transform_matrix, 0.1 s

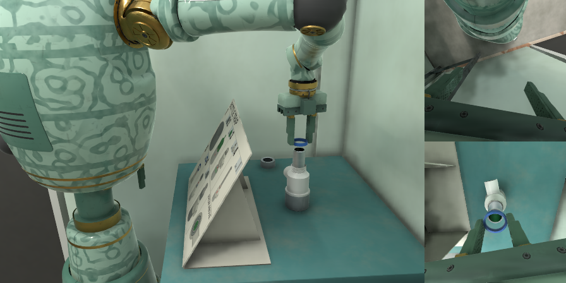R 293 -466 198, 0 0 -100, 68 -74 -1, 39. L 203 77 -3, 0 -1 -100, 0 100 -1, 110. Base. Camera -561 -719 537, 80 48 -36, 50 -86 -4
right matrix: 0.738 0.675 -0.005 0.293 0.675 -0.738 0.004 -0.466 -0.001 -0.007 -1.000 0.198; gripper: 0.039
left matrix: -1.000 -0.001 0.000 0.203 -0.001 1.000 -0.006 0.077 0.000 -0.006 -1.000 -0.003; gripper: 0.110
base: 0.000 0.000 0.000

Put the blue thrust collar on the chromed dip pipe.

right matrix: 0.738 0.675 -0.005 0.292 0.675 -0.738 0.004 -0.466 -0.001 -0.006 -1.000 0.187; gripper: 0.029
left matrix: -1.000 -0.001 0.000 0.203 -0.001 1.000 -0.006 0.077 0.000 -0.006 -1.000 -0.004
